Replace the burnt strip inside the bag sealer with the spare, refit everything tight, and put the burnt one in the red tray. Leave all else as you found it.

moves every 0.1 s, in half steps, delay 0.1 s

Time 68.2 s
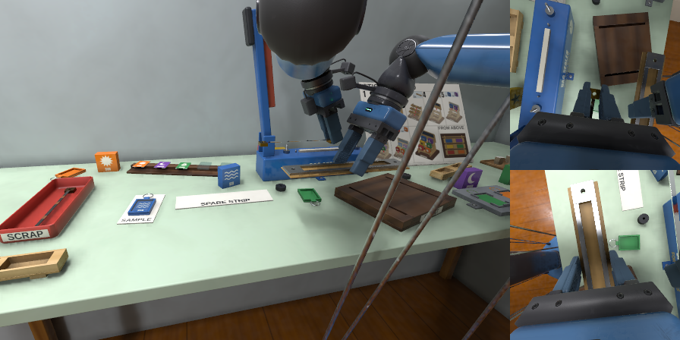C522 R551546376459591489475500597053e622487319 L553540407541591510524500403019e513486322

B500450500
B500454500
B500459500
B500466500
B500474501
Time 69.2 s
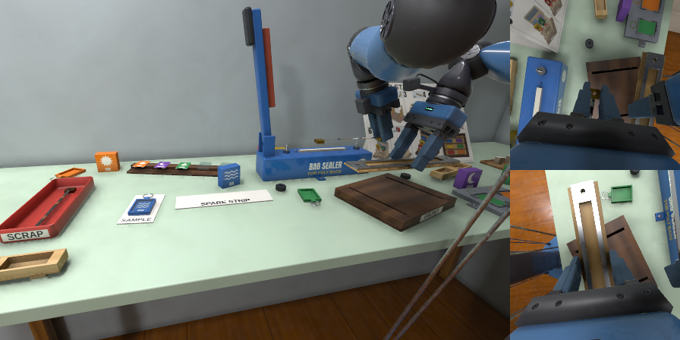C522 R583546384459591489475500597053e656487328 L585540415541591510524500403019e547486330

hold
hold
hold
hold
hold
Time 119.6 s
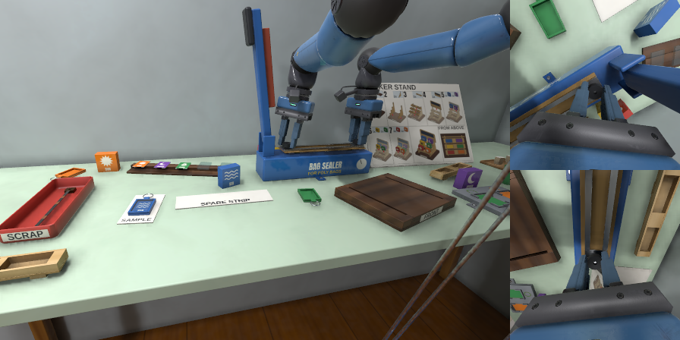C522 R582552448500600501462500592025e622474381 L525552433485599496415490552026e540476358

R504498502500534500500 L500498502496534500500
hold
R502500500500502500500 L502498502500502500500
hold
hold
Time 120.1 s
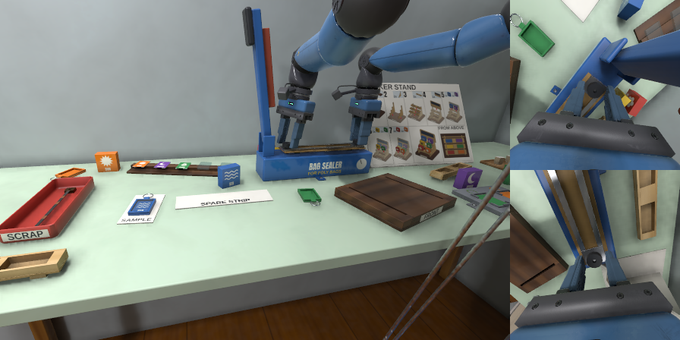C522 R583552448500600501486499599038e622474381 L525552434485599496431492572038e540476358

hold
hold
hold
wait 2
R500500500500464500500 L500500500508452502500
R500500500500428500500 L500500500514406503500
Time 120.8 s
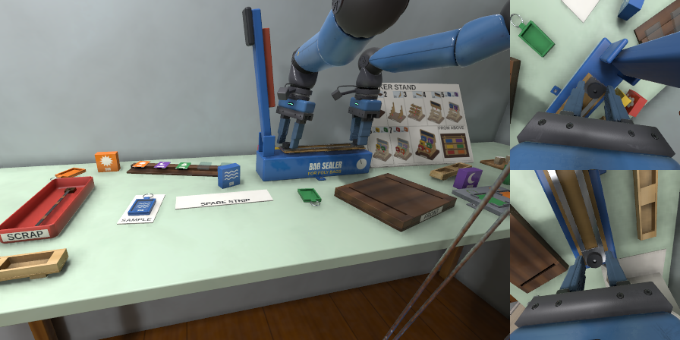C522 R582552448500600501482499598038e622474381 L525552433485599496428491568038e540476358

R500500498500414500500 L500500500516390503500
R500500498500414500500 L500498500518390505500
R500498500500414500500 L500498498518388505500
R500498500500414500500 L500500498516388503500
R500500500500412500500 L500500500516388503500
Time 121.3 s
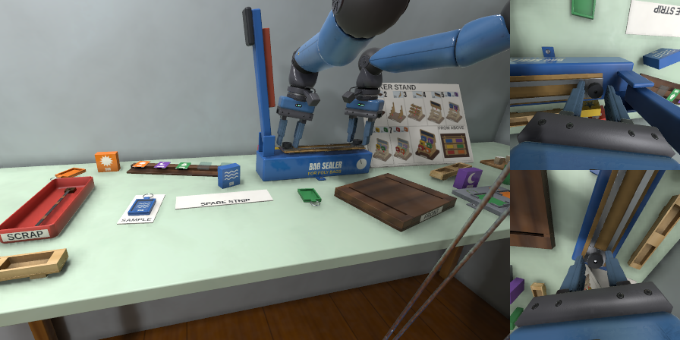C522 R582552448500600501422499562038e622474381 L525552433484599497403484481038e540476358

R500500500500414500500 L500498500516388505500
R500498500500414500500 L500498500518388505500
R500498500500414498500 L500500500518388505500
R500500498500414498500 L500500498516390503500
R500500498500412500500 L500498500516388503500
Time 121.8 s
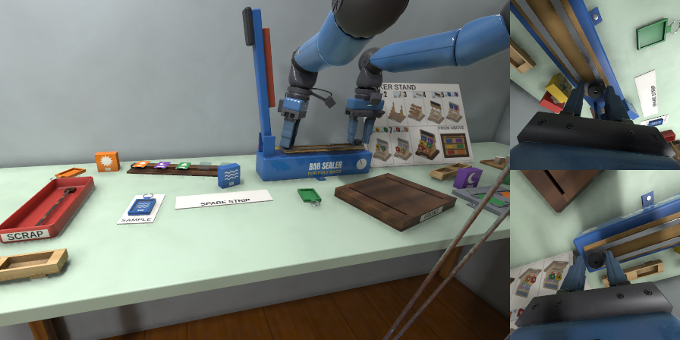C522 R582552448500600500403500477038e622473381 L525552433485599496481493402038e540476358

R500500500500412500500 L500500500518388505500
R500500500500418500480 L500500500516396505480
R500498500500446500500 L500500500510430504500
R500498500500474500500 L500498500506468502500
R500500500500490500500 L502500498502490500500
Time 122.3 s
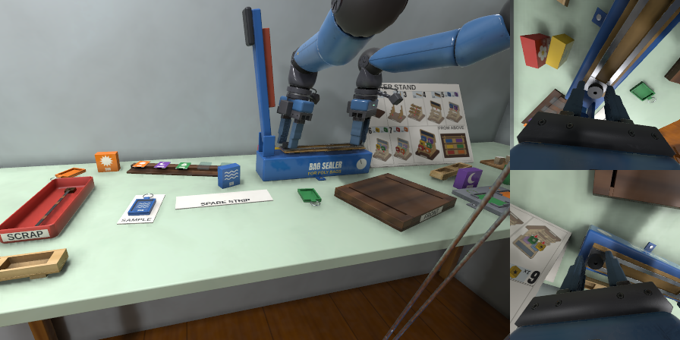C522 R582552448500600500436500423038e622473381 L525552434485599496559505420038e540475359

R500500500500502500500 L500500498500504500500
R500498500500532500500 L500500500494542498500
R500498500500562500500 L500500500488582497500
R500498502502576500500 L500500500484598497500
R500498502500578500500 L500498500484602497500
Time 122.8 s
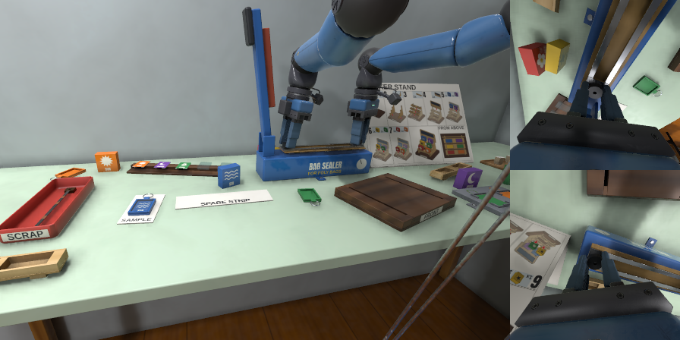C522 R582552448500600500423500436026e622473381 L525552433485599496536502407026e540476358

R500498502500578500491 L500498500482604497500
R502498502500578500500 L500498500480604497500
R502498502502578500500 L500498500480604497500
R502498502502580500500 L500498500482604497500
R502498502500582500500 L500498500482606497500
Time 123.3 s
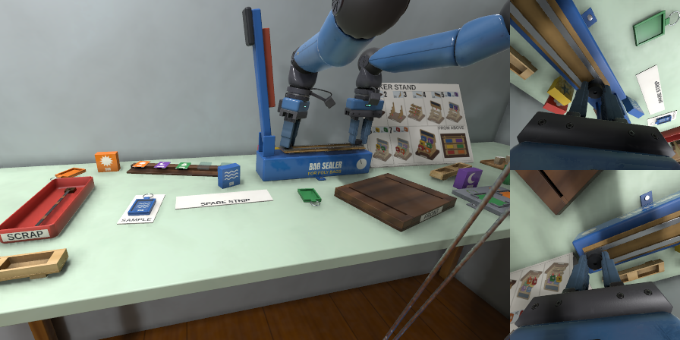C522 R582552448500600500400500502027e622474381 L525552433485599497445489417027e540476357

R502498500500580500500 L502500500482606497500
R502500500500580500500 L502500500482606497500
R502500498500578500500 L502500498484606497500
R502500498500578500500 L500498500484606497500
R502500500500576500500 L500498500484600499500
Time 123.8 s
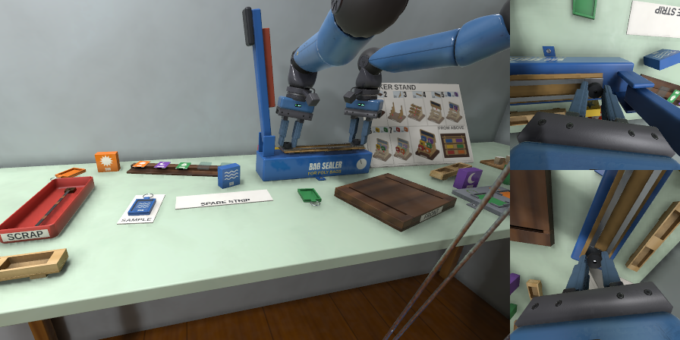C522 R582552448500600501427500568026e622473381 L525552433486599497401486500028e540476358

R502500500500554500500 L500500500490568500500
R500500498500530500500 L500500498494534500500
R500500498500514500500
L500498498500504502500
L500500498500502502500
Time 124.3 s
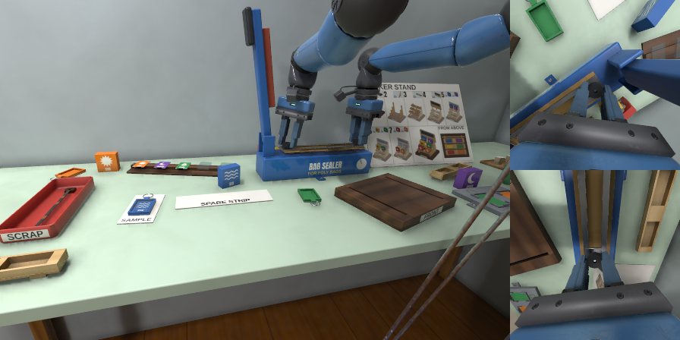C522 R582552448501600501459500591027e622473381 L525552434486599496414489550026e540476358

hold
hold
R500500500500528500500 L500500498496524500500
R500500500500550500500 L500500498492546500500
R500500500500540502500 L500500500494540500500
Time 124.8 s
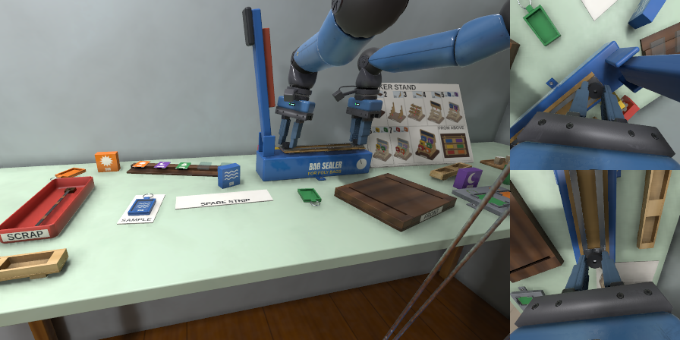C522 R582552448501600500472500596027e622473381 L525552433486599496421491560026e540476358

R500498500500520502500 L500500500498524500500
R500498500500508500500
hold
L500500500500504502500
hold
R500498500500500500512 L500500500500504502511
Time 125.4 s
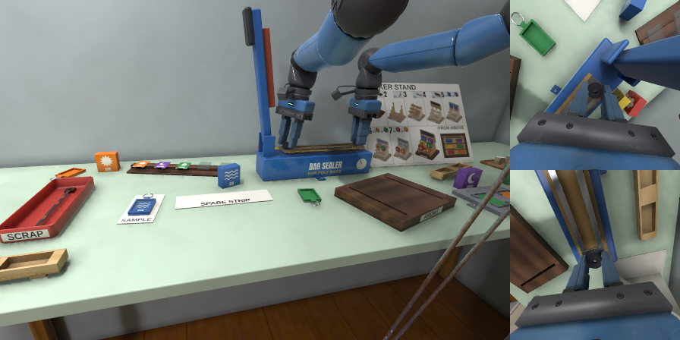C522 R582552448500600500486500599026e622473381 L525552433485599496430492571027e540476358

hold
hold
hold
L500498500
hold
R500500500500500500504 L500498500500500500504
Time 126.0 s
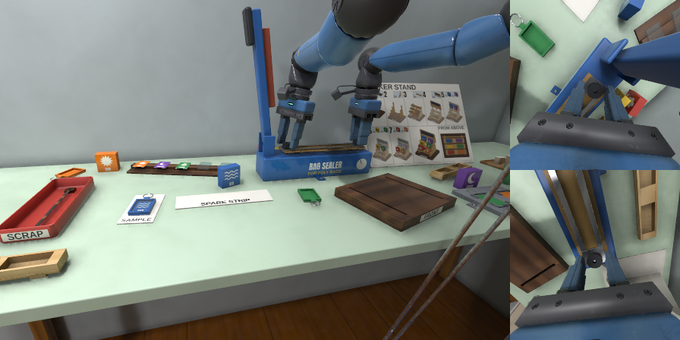C522 R582552448500600500486500599038e622473381 L525552433485599496431492572038e540476358

hold
R500496498 L500496500
R502482498 L500482498
R504466494500498500503 L502466492502498500504
R511458477506484504500 L507464474512484499500
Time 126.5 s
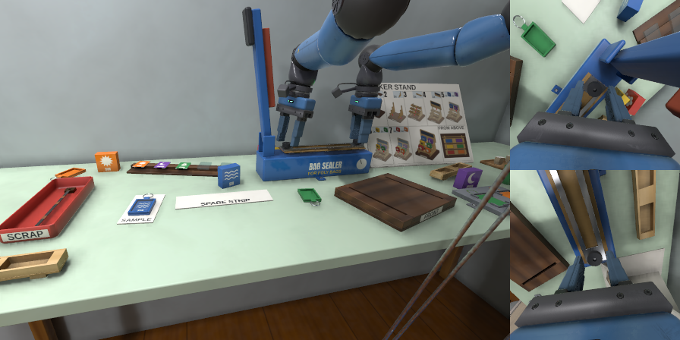C522 R582549448500600500486500599045e623474381 L525549433485599497431492572046e540476357

R520456457514466507505 L512470449524466497504
R529460437522452509500 L514476425532454494500
R534464424529444511505 L512478413538446490505
R538466420532440506500 L506470412539442486500
R536468422532440504504 L496462416539444482504
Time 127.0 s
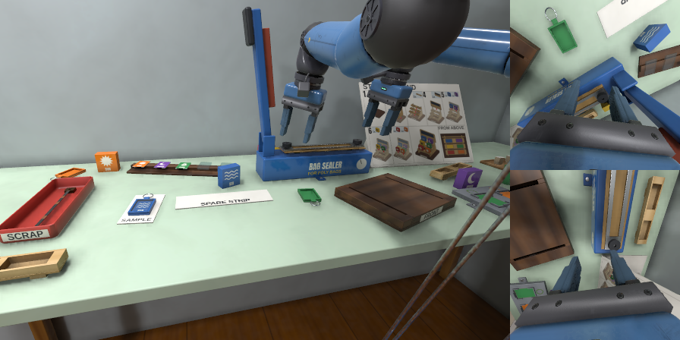C522 R589538434489598517450480584055e635485359 L528541417488598518409482537055e542486331

R533472430532446500500 L490460426535448480500
R529476441530452499500 L489462436531454480500
R522482457522464499500 L494472452523466485500
R515488471514478499500 L498484468514478489500
R507494486506490500500 L499494486506490494500
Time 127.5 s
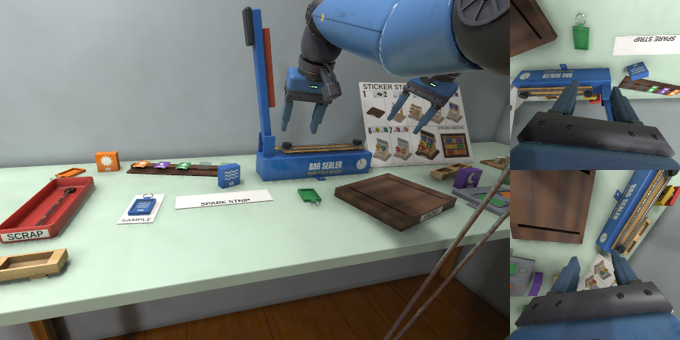C522 R597531417478591535421462548059e652488332 L526532399491591540400493494059e546488299

hold
L498502500500500500500
hold
hold
hold
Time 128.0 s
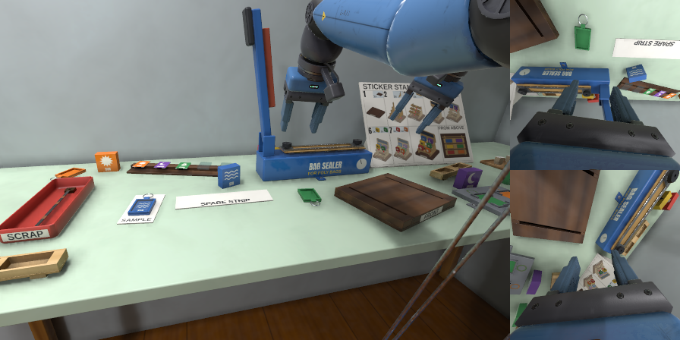C522 R598531417477591536420462546059e654488329 L526531398492591542401495491059e547487296

hold
R500500500
hold
hold
hold
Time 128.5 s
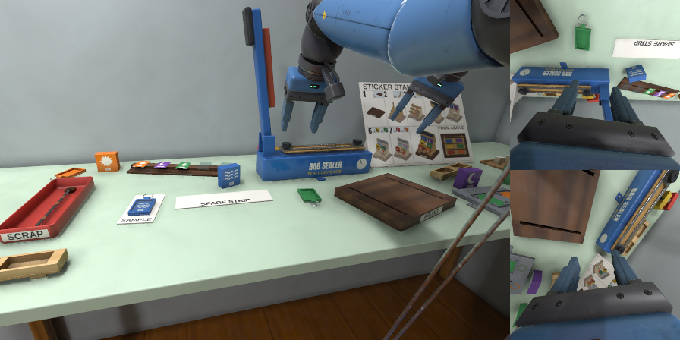C522 R598531416477591536420462546059e654488329 L526531398492591542401495491059e547487296

hold
hold
hold
hold
hold
hold
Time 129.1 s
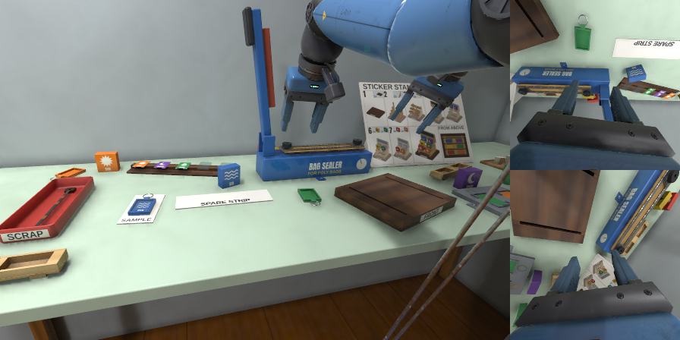C522 R598531416477591536420462546059e654488329 L526531398492591542401495491059e547487296

done
